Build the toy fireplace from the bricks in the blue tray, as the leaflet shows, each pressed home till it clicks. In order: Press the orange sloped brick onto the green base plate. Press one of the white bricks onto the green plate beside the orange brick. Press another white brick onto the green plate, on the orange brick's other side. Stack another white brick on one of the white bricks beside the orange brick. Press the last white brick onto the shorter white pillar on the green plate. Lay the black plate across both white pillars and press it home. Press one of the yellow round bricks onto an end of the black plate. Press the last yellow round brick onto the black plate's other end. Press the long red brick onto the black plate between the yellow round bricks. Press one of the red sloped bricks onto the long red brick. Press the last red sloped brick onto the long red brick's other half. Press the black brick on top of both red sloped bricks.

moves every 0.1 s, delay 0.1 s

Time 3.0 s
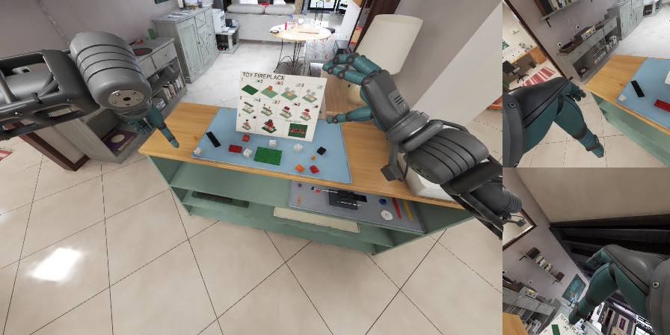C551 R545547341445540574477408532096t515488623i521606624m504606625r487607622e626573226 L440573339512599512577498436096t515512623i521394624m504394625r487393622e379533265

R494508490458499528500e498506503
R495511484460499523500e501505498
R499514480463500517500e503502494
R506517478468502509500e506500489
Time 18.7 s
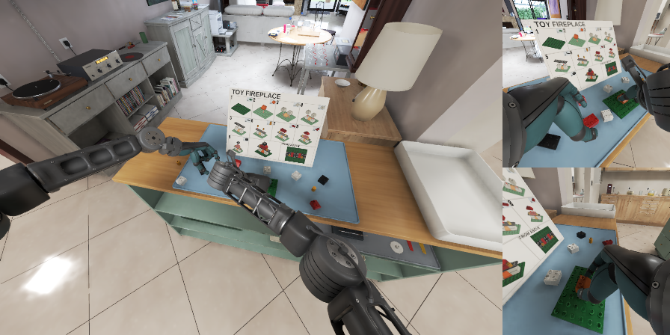C551 R511643348516585550597498474013t515528624i515568625m507545563r490542556e540597265 L461625354547583471447500415032t515486624i515421625m506456574r490460566e376567275

R500503500
R500503500
R501504500
R502504500
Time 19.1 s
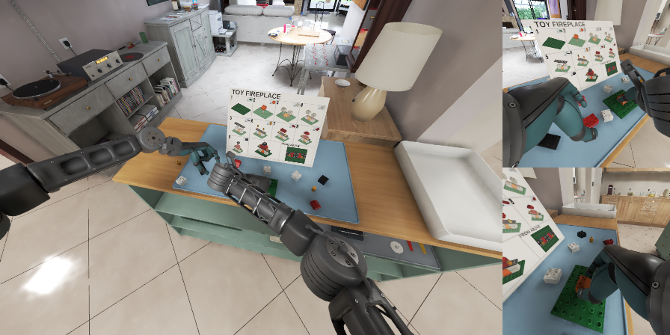C551 R511645348516585551597497475013t515528624i515568625m507545563r490542556e540597265 L461625354547583471447500415032t515486624i515421625m506456574r490460566e376567275

R503503500
hold
R503503499499500500500
R502503498
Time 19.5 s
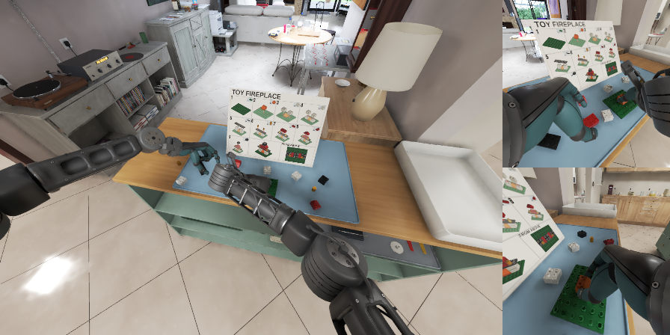C551 R512645348516585551597497475013t515528624i515567625m507545563r490542556e540597265 L461625354547583471447500415032t515486624i515421625m506456574r490460566e376567275

R501503499t502532487r500501500
R500503500
R501506500
R501510499
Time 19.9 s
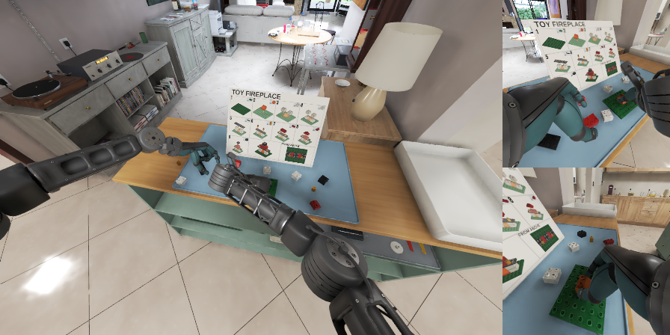C551 R512645348516585550597497475013t515528624i515568625m507545563r490543556e540597265 L461625354547583471447500415032t515486624i515421625m506456574r490460566e376567275

R502513498
R502514497
hold
R503513498
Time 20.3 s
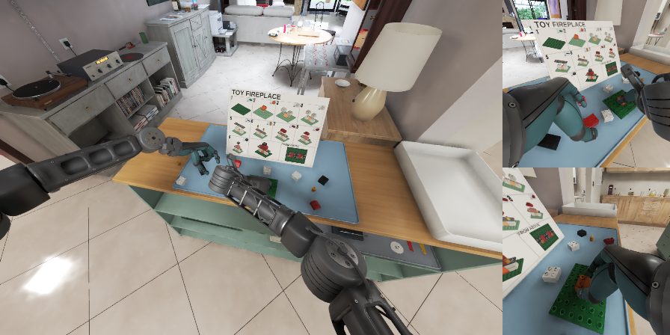C551 R512647348516584551597497475013t516528624i515568625m507545563r490543556e540598265 L461625354547583471447500415032t515486624i515421625m506456574r490460566e376567275

Rt502531488
hold
R502512498t501524492i503476492 Lt500495500i500504500
R501506499t500508498i501492498 Lt500491500i501508500m500500499
R500501500t500499500i500501500 Lt500496500i500504500m500500501
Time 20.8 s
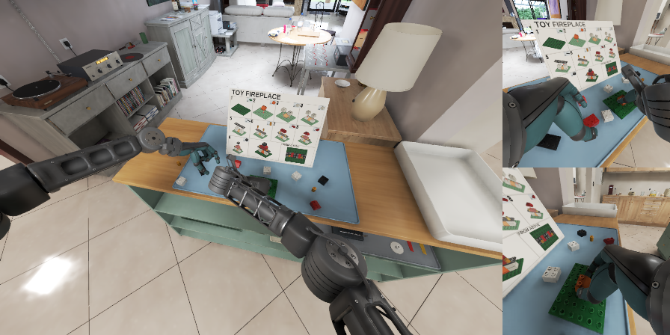C551 R512647348516584551597497475013t517528624i515568625m507545563r490543556e541598265 L461625354547583471447500415029t515484624i515423625m506456574r490460566e376567275

R500500500t500497500i501503500 Lt500490499i501510499m500500499r500500499
Rt500495500i500505500 L501500500t500502500i500499500m500500501r500500501
R500499501t499484500i500514500m500499505r500498504 L510503502501501501500
R500496500t499486500i500512500m500499506r500499505 L520506502r500500501e512498511
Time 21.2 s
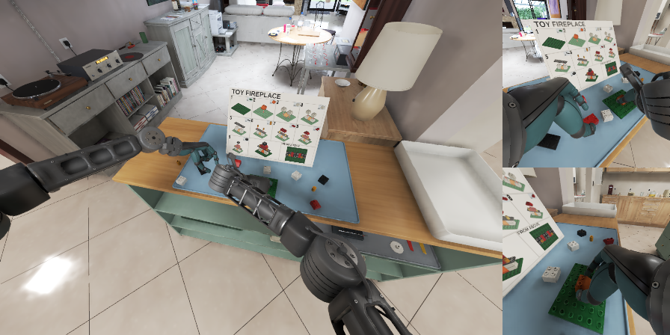C551 R512646348516585550597497475018t517525624i516571625m507545563r490543556e540598265 L461625354547583471447500415018t515476624i516430625m506457574r490460565e377567275

R500486498t499491500i500506500m500500506r500499505 L530510503501501501500e519495516
R503479497500499500500t499498500m500500506r500499505e515488506 L535512504501502502500e523497518
R515478500502493500500m500500505r500499505e537486508 L535512503501502502500
R528482502503488500500r500499504 L531511503501501501500
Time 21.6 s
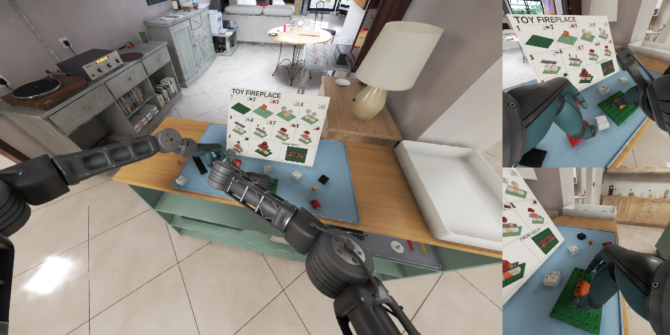C551 R512640348515585551597497477036t515512624i515582625m507544571r490541563e543595266 L474629355544585471445500417025t515481624i515426625m506456575r490460566e384565281

R534491503503484500500m500500502 L522512501501501501500
R532496504503483500500 L513512499
R530500505504482501500 L505507499
R528501505504482501500
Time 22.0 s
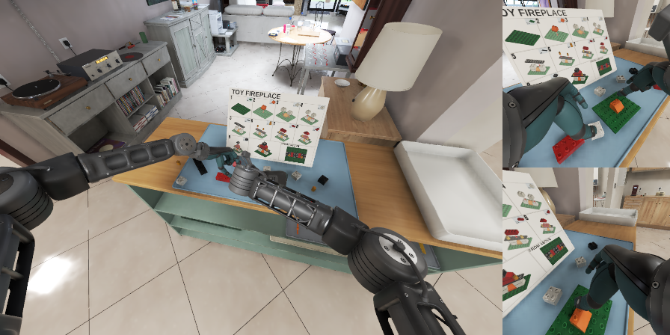C551 R525636349503582557600497499036t515512624i515581625m507544574r490540566e565594267 L482634355542586471444500417025t515481624i515426625m506456575r490460566e390567286

R528502505504482501500
R527502505503483501500
R527501505503483502500 L499500500
R527501505503482502500
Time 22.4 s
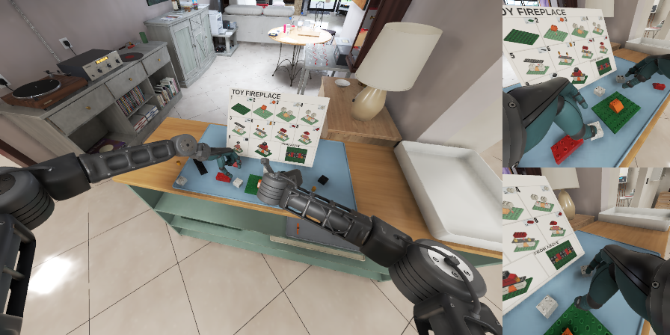C551 R534637351489580559598498521036t515512624i515581625m507544574r490540566e585594261 L482634355543586471444500417025t515481624i515426625m506456575r490460566e390567286

R528501505504482502500
R529502506504482502500e538494476
R530503507503483503500
R530503508503484503500
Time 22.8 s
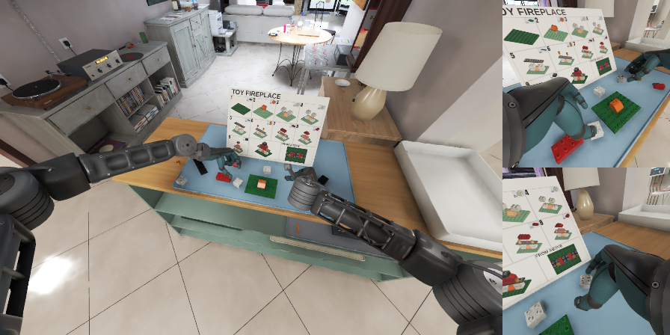C551 R547637354469576557588499548036t515512624i515581625m507544574r490540566e602593252 L482634355543586471444500417025t515481624i515426625m506456575r490460566e390567286

R523506508502487503500
R514508507502491502500
R506506504501495501500
hold
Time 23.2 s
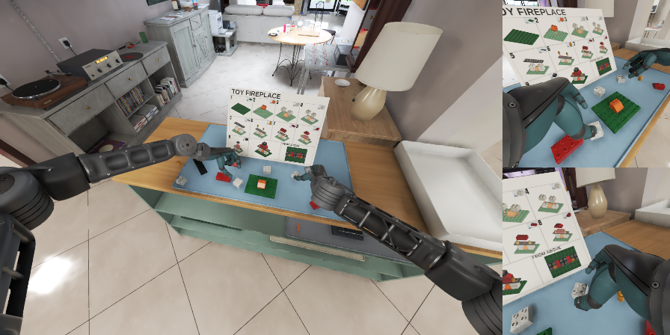C551 R555640356458573553578500562036t515512624i515581625m507544574r490540566e610592244 L482634355542586471444500417025t515481624i515426625m506456575r490460566e390567286

hold
hold
R499500501 L499505499
L499509497
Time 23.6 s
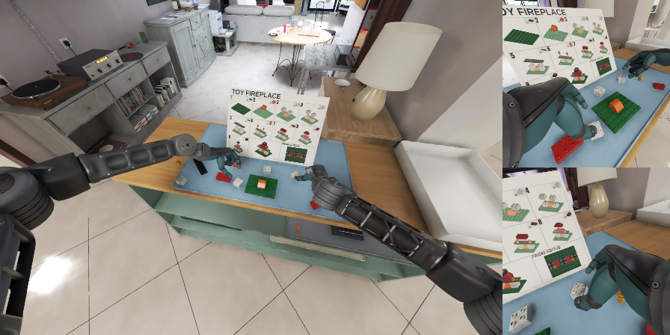C551 R555640356457573553578500563036t515512624i515581625m507544574r490540566e611592244 L482634355542586471444500417025t515481624i515426625m506456575r490460566e390567286

L498512496500499500500
L499512496
L501514496
L503515496500499499500
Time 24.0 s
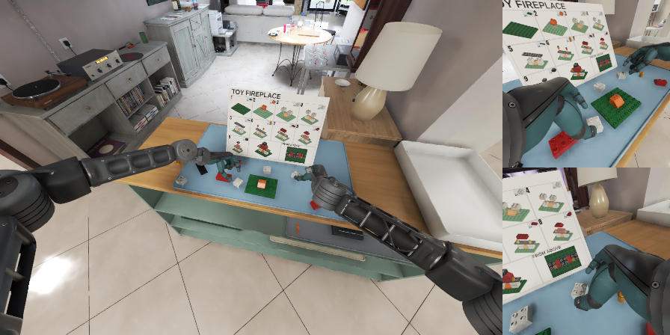C551 R555640356458573553578500563036t515512624i515581625m507544574r490540566e611592244 L481639354543586472444500417025t515481624i515426625m506456575r490460566e390569285

L505515496
L504515496
L504512497
L503509498
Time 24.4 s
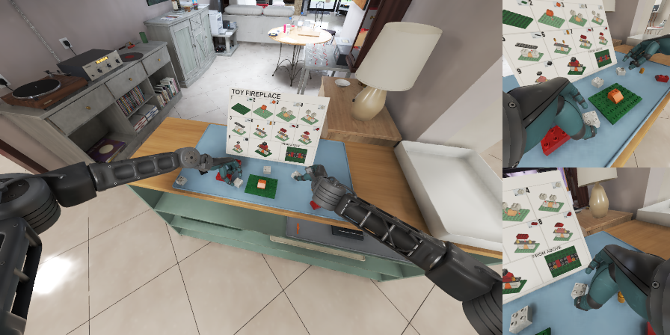C551 R555640356458573553578500563036t515512624i515581625m507544574r490540566e610592244 L483645352544585472445501416025t515481624i515426625m506456575r490460566e390572286

L503507498
L502506499e503499502
L501504499
hold
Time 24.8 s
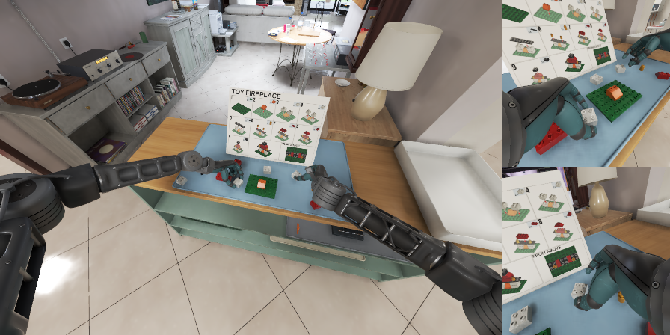C551 R555640356458573553578500563036t515512624i515581625m507544574r490540566e610592244 L484648352544586472445501417025t515481624i515426625m506456575r490460566e391573286

hold
Le499503499
Le496510497
Le495515496
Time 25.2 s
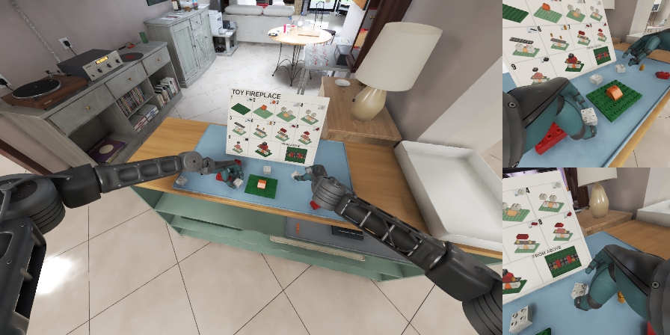C551 R555640356458573553578500563036t515512624i515581625m507544574r490540566e610592244 L484649351544585472445501417025t515481624i515426625m506456575r490460566e391573286

Le494519495
Le495520495
Le496522494
Le497521494
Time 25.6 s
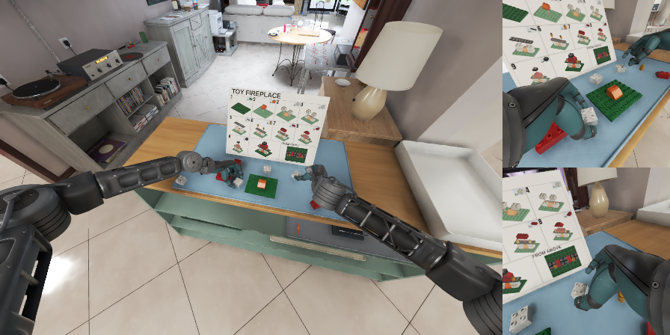C551 R555640356458573553578500563036t515512624i515581625m507544574r490540566e611592244 L484648351544586472445501417025t515481624i515426625m506456575r490460566e389580285

Le498521494
Le498523493
Le499520494
Le501521494
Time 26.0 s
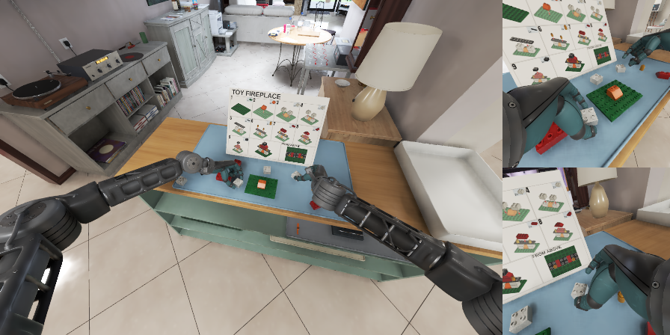C551 R555640356458573553578500563036t515512624i515581625m507544574r490540566e610592244 L484648351543586472445501416025t515481624i515426625m506456575r490460566e388589282

Le502523493
Le503523493
Le504523493
L500500500t500495500i500504500e504520493
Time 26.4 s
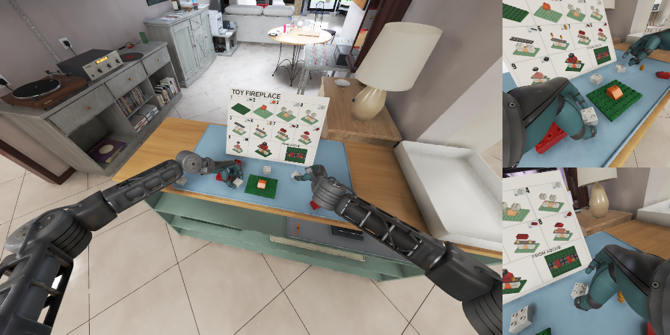C551 R555640356458573553578500563036t515512624i515581625m507544574r490540566e610592244 L484648351543586472445500417025t515481624i515426625m506456575r490460566e389598279

Le503514495
L500500500500499500500t500495500i500504500
R500500500 L500500500t500496500i500504500
Lt500497500i500504500
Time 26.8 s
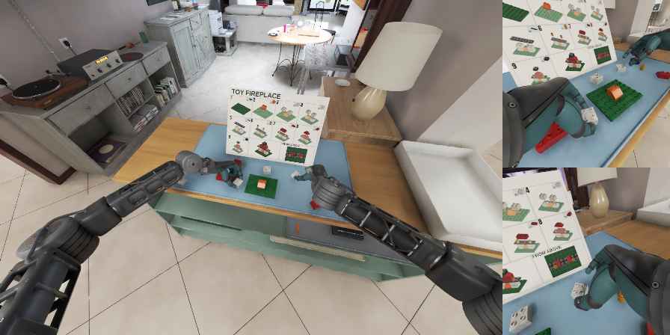C551 R555640356458573553578500563036t515512624i515581625m507544574r490540566e610592244 L484648351544586472446500416018t515476624i515430625m506456575r490460566e390604277

Lt500497500i500504500
Lt500496499i500504499m500500499r500500499
Lt501484495i502516495m500500497r500500497
L500496500t503472490i504527490
L501486500t503470489i504529488m500500497r500500497
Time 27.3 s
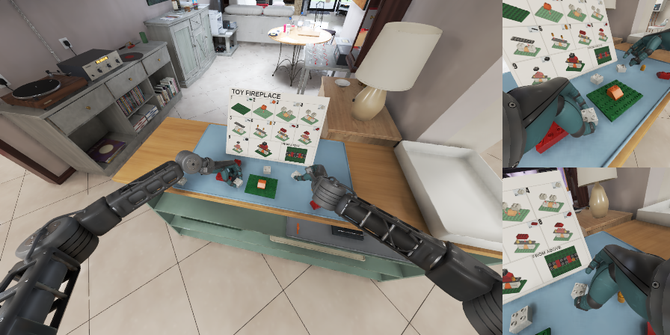C551 R555640356458573553578500563036t515512624i515581625m507544574r490540566e611592244 L484648351544586472446500416015t515474624i515432625m506456574r490460565e390604277

L505480500500497500500t503470489i504530488m500500497r500500497
L512481499500491500500i503530488m500500497r500500497
L519488496500485500500m500500497r500500497
L523494496500483500500t508470489m500500497r500500497
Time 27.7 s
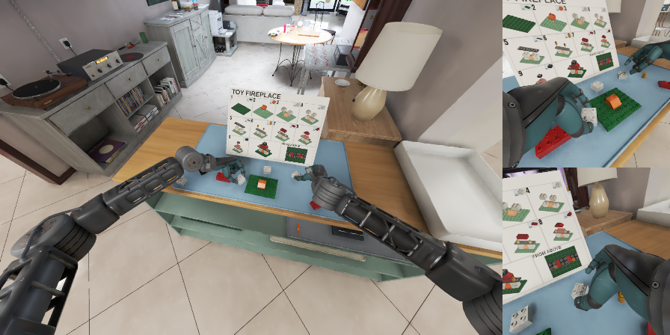C551 R555640356458573553578500563036t515512624i515581625m507544574r490540566e611592244 L487642351545586475450500413013t512473623i523434625m506456570r490460561e389601278

L524500496500483500500
L525503497500484500500t510470489m500500497r500499497
L521506497500488500500
L512508499500493500500t508469488m500500497
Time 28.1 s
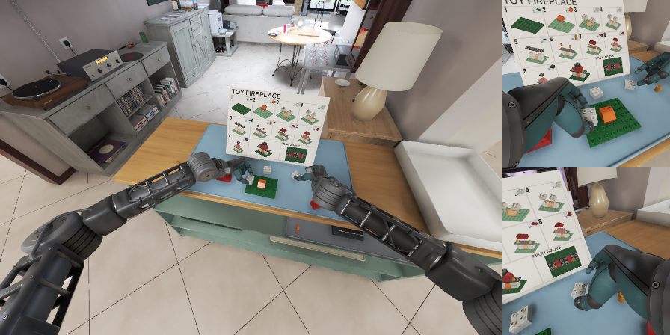C551 R555640356458573553578500563036t515512624i515581625m507544574r490540566e611592244 L498641350550586487474501403014t515473624i520434625m506456566r490459557e392602279

L504508500m500499498r500499499
L501505500
L501503500
Lm500499499r500498499
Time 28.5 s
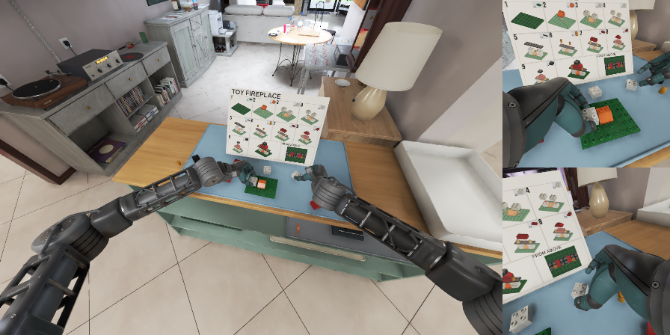C551 R555640356458573553578500563036t515512624i515581625m507544574r490540566e611592244 L500644350550586489478501402014t517473624i519433625m506455563r490458556e395605280

hold
hold
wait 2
L501501500499499501500
L502502500498498502500
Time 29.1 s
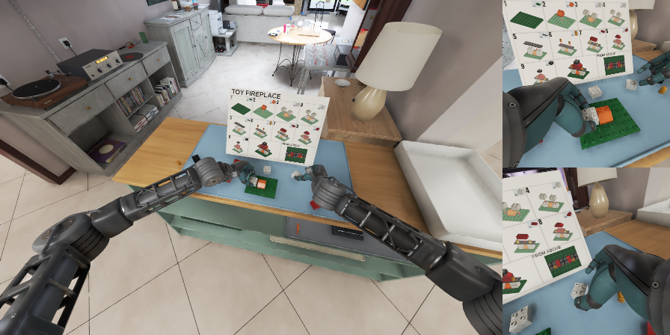C551 R555640356458573553578500563036t515512624i515581625m507544574r490540566e611592244 L500644350550586489478501402015t517473624i519433625m506455562r490456555e395605280

L503502500498497503500
L502503500
L502503500
L501503500500500501500t506469488
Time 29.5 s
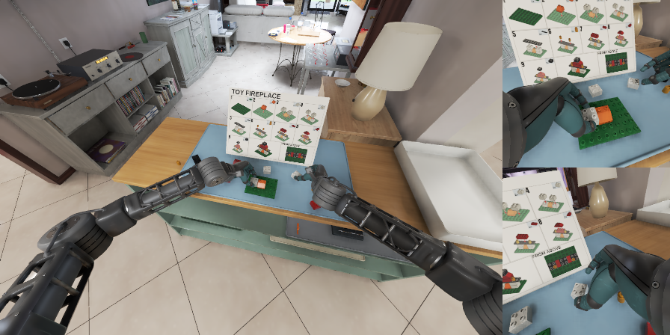C551 R555640356458573553578500563036t515512624i515581625m507544574r490540566e610592244 L501645350548587489481498402015t517473624i519433625m506455562r490456555e397605281

L501503500
L501504501
L501503501
L501503502
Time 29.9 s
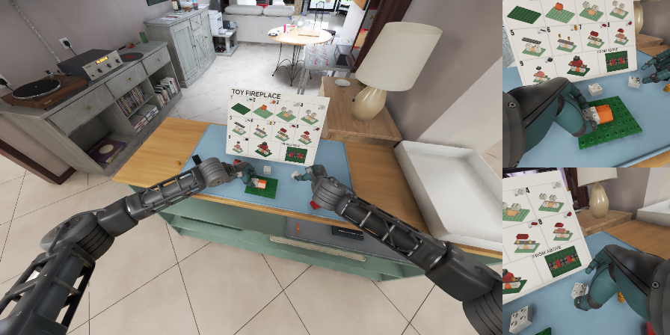C551 R555640356458573553578500563036t515512624i515581625m507544574r490540566e611592244 L501646350547587489481498402015t520474624i519434625m506455562r490456555e397606281

L500502502
L499502501
L499501499
L500502498
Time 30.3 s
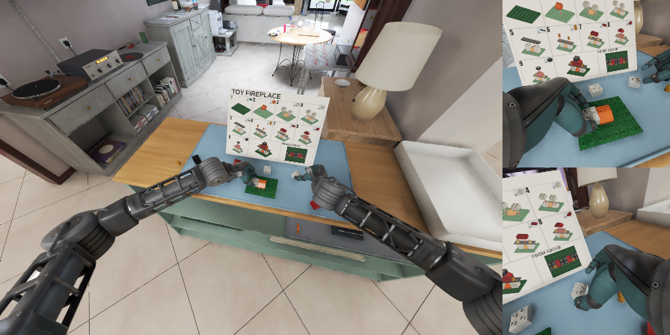C551 R555640356458573553578500563036t515512624i515581625m507544574r490540566e611592244 L501646351548587489481498402015t519474624i519434625m506455562r490456555e398606281

L500507498
L500512498
L499516497
L499518496
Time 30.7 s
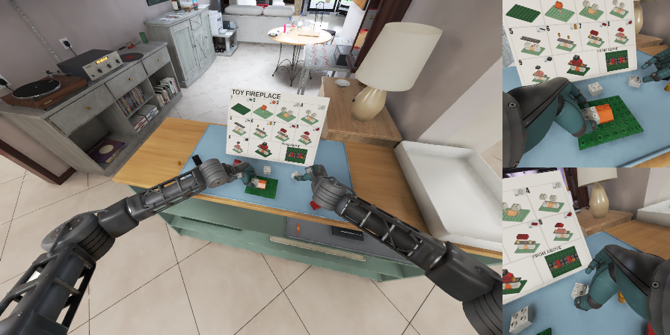C551 R555640356458573553578500563036t515512624i515581625m507544574r490540566e611592244 L501648351548587489481499402015t520474624i520434625m506455562r490456555e398606281

L499517496
Lt499469489
hold
hold
R499505500t500505500i500495500 L499508498t499484496i499515496
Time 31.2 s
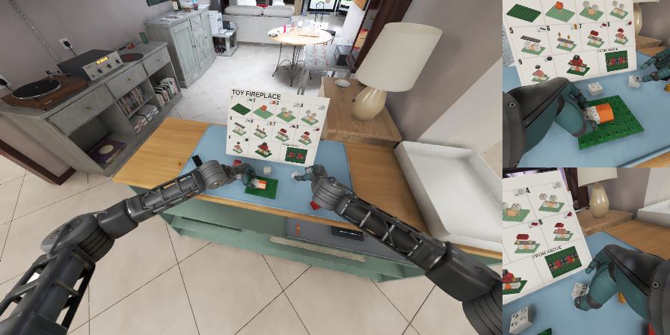C551 R555640357458573553578500563036t515512624i515581625m507544574r490540566e611592244 L501648350549587490480500402015t520474624i520434625m506455562r490456555e397607280

R497510503 L500501500t501500500i500501500
R495513504t500505500i500495500 L500501500t501502500i501498500
R494511505t500504500i500495500 L500501500t501504500i501496500
R496509505t500504500e493501506 L500500500t499507500i499493500m500501503r500501503
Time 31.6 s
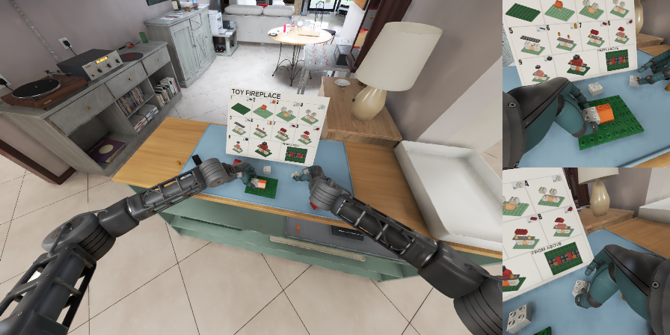C551 R554643358457573553578500563029t515516624i515577625m507544574r490540566e609594245 L501647351548587489481498402018t520476624i520432625m506455562r490456555e398606281

R497508504t500504500i500496500 L500497500t497506500i497492500m500502507r500503506
R499507503t500504500i500496500 Lt496503500i496497500m500502507r500503506
R497507502t500504500i500496500 Lm500501507r500502506
R498504502t500504500i500496500 Li498501500m500500505r500501505
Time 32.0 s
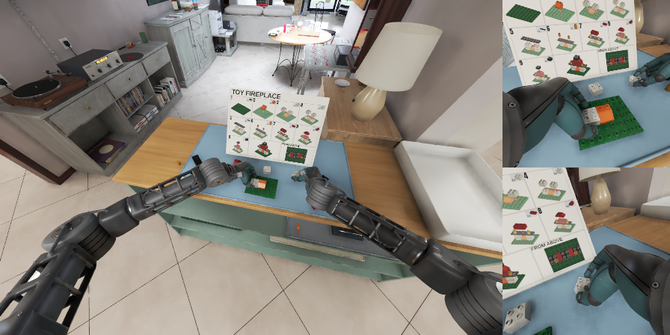C551 R552647360458573553578500563022t515521624i516572625m507544574r490540566e606595247 L501647351547587489481498402026t517482624i518425625m506457568r490459560e398606281

Rt500504500i500496500 Lt499499500
Rt500504500i500496500 Li499500500m500500502r500500502
Rt500504499i500496499 Lm500500501
R500499500t501516495i502484495m500500498r500500498 L500499500t499506500i499493500
R499490499499500500500t502528491i504473490m500500497r500500497 L498490501
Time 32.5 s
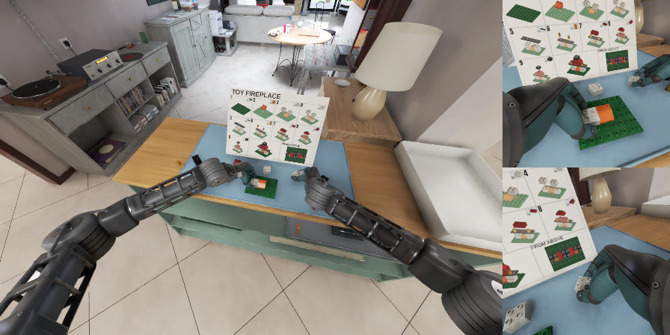C551 R552648360458573553578500563016t515524625i515568626m507544574r490540566e606595247 L501647351547587489481498402025t515481624i515426625m506457574r490460566e398606281

R497481497499499500500t503531489i505470488m500500497 L493480501
R487479493500493500500t503531489m500500497r500500497 L480477503500501499500e482486497
R477485489500486500500m500500497r500500497 L466480504500502498500e473484491
R472490487500482500500t503531488m500500497 L454489504499503497500e467486484
